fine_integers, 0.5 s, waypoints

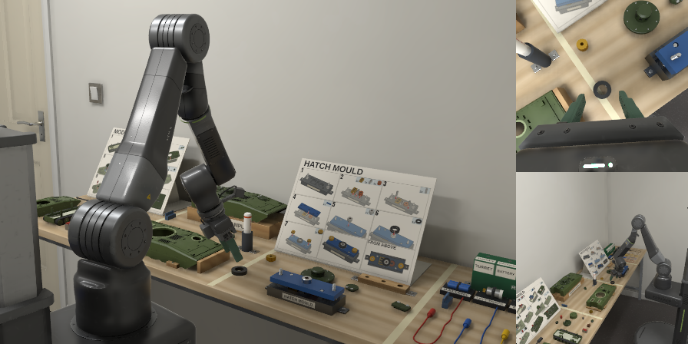R 488 83 63, 41 -18 -90, -40 -92 0, 63. Base. Camera -489 -840 593, 74 64 -22, 66 -75 2
48767,8320,6313,29087,-6106,6792,6252,0,0,0

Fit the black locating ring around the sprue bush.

50647,7435,1783,29086,-6126,6744,6252,2,19,0
